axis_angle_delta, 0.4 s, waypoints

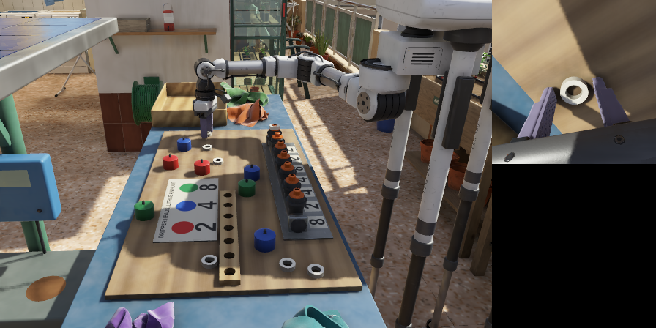R 761 -265 28, 0 -1 -100, 23 97 -1, 46. Base. Camera 576 1125 548, 3 -91 -42, -100 -3 0

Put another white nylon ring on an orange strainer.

position: 0.1 0.1 0.0; gripper: 2.8
